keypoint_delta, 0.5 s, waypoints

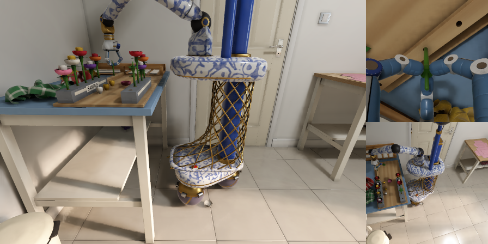R -443 119 1179, -1 100 -1, -94 -1 -35, 11, tips 0 -14 132, 11 6 132, -12 7 132. Base. Camera 1015, 0 39 92, 100 -1 0

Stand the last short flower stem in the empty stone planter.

R536443426490500497510500504t500503498i494497496m506496495
